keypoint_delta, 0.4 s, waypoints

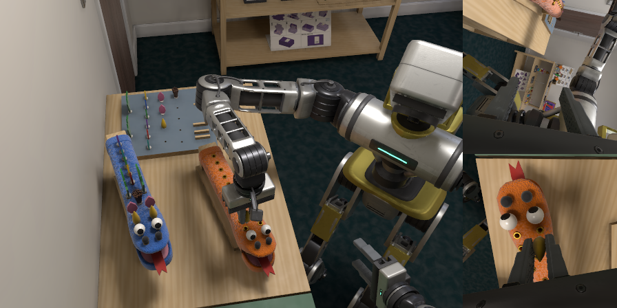R 43 909 585, 0 100 0, -93 0 -38, 16. L 293 904 482, -37 31 88, -11 -95 28, 56. Base. Camera 1107, 0 76 65, 100 -1 0

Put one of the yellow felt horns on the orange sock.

R499533500485500496515500507 L500500500 B500500500
